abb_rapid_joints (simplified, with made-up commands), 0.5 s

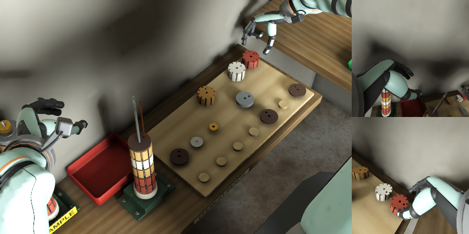R joints 37 57 -41 47 137 -55 -24, 541 -428 64, -7 45 -89, 99 17 0, 34, tips 13 7 105, 13 71 106, 5 36 62. L joints 27 44 4 126 91 -85 91, 469 180 381, 8 -81 -58, -100 -9 -1, 40, tips 13 -13 104, 18 -65 105, 4 -66 105. Torso joints 267. Base. Camera 32 378 949, 44 -43 -79, -71 -70 -2
T_ROB_R: MoveAbsJ [37.4,57.0,-40.8,47.4,137.2,-54.5,-23.5], v10, fine, tool0;
T_ROB_R: g_MoveTo 34.3;
T_ROB_R: Set_thumb [12.9,6.8,104.6];
T_ROB_R: Set_index [13.2,71.1,105.7];
T_ROB_R: Set_middle [5.3,36.2,62.1];
T_ROB_L: MoveAbsJ [27.2,44.5,4.3,126.3,91.1,-85.5,90.6], v10, fine, tool0;
T_ROB_L: g_MoveTo 39.7;
T_ROB_L: Set_thumb [12.8,-13.2,104.4];
T_ROB_L: Set_index [17.7,-65.0,105.1];
T_ROB_L: Set_middle [3.5,-66.0,104.8];
Set_torso [267.4];
Set_base [0.0,0.0,0.0];

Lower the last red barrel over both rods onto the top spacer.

T_ROB_R: MoveAbsJ [37.1,56.9,-40.9,48.3,136.6,-53.6,-23.3], v10, fine, tool0;
T_ROB_R: g_MoveTo 34.4;
T_ROB_R: Set_thumb [13.0,6.4,104.5];
T_ROB_R: Set_index [13.2,71.3,105.7];
T_ROB_R: Set_middle [5.4,36.4,61.8];
T_ROB_L: g_MoveTo 40.2;
T_ROB_L: Set_thumb [12.3,-12.6,103.9];
T_ROB_L: Set_index [17.7,-65.3,105.1];
T_ROB_L: Set_middle [3.5,-66.2,104.8];
Set_base [-0.1,0.1,0.0];
